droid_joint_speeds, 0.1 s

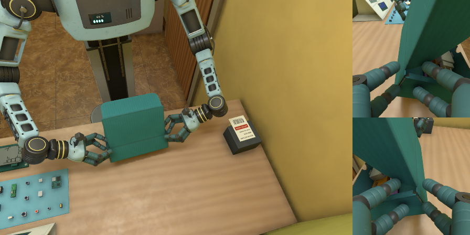R joints 2 38 -15 93 99 -70 1, 427 -154 122, 10 87 -48, 99 -8 7, 28, tips 19 -22 131, 19 23 131, -19 23 131, -19 -11 126. L joints 15 25 -21 83 90 -78 0, 447 82 122, -5 -88 -47, -99 9 -7, 28, tips 19 22 131, 19 -22 131, -19 -23 131, -19 10 126. Torso joints 757. Base. Camera 790 -126 915, -43 29 -86, 40 91 11

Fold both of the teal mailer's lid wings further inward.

[0.20, -0.07, -0.06, -0.33, 0.02, -0.11, -0.08, 0.73, 0.000, 0.000, 0.000, 0.000, 0.000, 0.000, 0.000, 0.000, 0.000, 0.000, -0.018, -0.001, 0.20, -0.07, -0.04, -0.37, 0.02, -0.10, -0.10, 0.74, 0.000, 0.000, 0.000, 0.000, 0.000, 0.000, 0.000, 0.000, 0.000, 0.000, 0.018, -0.002, 0.000, 0.000, 0.000, 0.00]
